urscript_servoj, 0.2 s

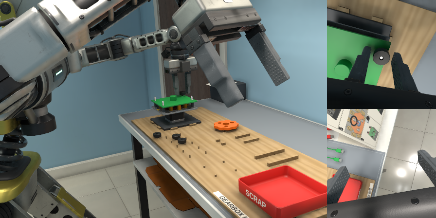R joints 126 70 -97 88 -110 102 -123, 470 -514 288, 37 -41 -83, -74 -67 0, 110. L joints 92 53 -82 92 92 -100 149, 477 281 107, 0 0 -100, 95 33 0, 34. Torso joints 302. Base. Camera 328 -906 378, 6 96 -27, 99 -9 -8
servoj([2.2033, 1.2248, -1.6903, 1.5325, -1.9142, 1.7722, -2.1504]) # right
rq_move(0) # right
servoj([1.6066, 0.9190, -1.4274, 1.6095, 1.5988, -1.7414, 2.5982]) # left
rq_move(176) # left
set_torso([0.302])
set_base([0.000, 0.000, 0.0000])

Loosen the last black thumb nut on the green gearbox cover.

servoj([2.2040, 1.2239, -1.6898, 1.5312, -1.9139, 1.7729, -2.1512]) # right
servoj([1.5926, 0.9175, -1.4053, 1.6089, 1.5915, -1.7523, 2.0830]) # left
